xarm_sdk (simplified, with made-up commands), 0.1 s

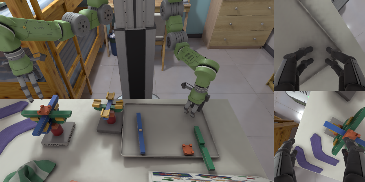R 448 -455 226, 0 0 -100, 92 39 0, 126, tips 18 -74 147, 18 74 147, -18 74 147, -18 -74 147. L 477 256 34, -1 -1 -100, -67 74 0, 34, tips 19 25 147, 18 -24 147, -18 -24 146, -18 24 146. Base. Camera 1000 -44 688, -73 3 -69, 6 100 -3
right.set_servo_cartesian([447.8, -454.7, 226.4, 179.9, -0.2, 112.7])
right.set_gripper_position(850)
right.move_thumb(18.4, -73.8, 146.7)
right.move_index(18.4, 73.7, 146.7)
right.move_middle(-18.4, 73.7, 146.7)
right.move_ring(-18.4, -73.7, 146.7)
left.set_servo_cartesian([476.8, 255.6, 34.0, -179.9, -0.6, -137.9])
left.set_gripper_position(226)
left.move_thumb(18.8, 25.0, 146.5)
left.move_index(18.4, -24.5, 146.6)
left.move_middle(-18.4, -24.4, 146.5)
left.move_ring(-18.4, 24.4, 146.3)
base.move(0.0, 0.0, 0.0)

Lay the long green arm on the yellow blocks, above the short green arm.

right.set_servo_cartesian([447.7, -455.0, 226.3, 179.9, -0.2, 112.7])
right.move_index(18.4, 73.6, 146.7)
right.move_middle(-18.4, 73.6, 146.7)
left.set_servo_cartesian([473.5, 260.2, 19.3, -180.0, -0.2, -137.8])
left.set_gripper_position(228)
left.move_thumb(18.8, 25.2, 146.6)
left.move_index(18.4, -24.8, 146.6)
left.move_middle(-18.4, -24.8, 146.5)
left.move_ring(-18.4, 24.8, 146.4)
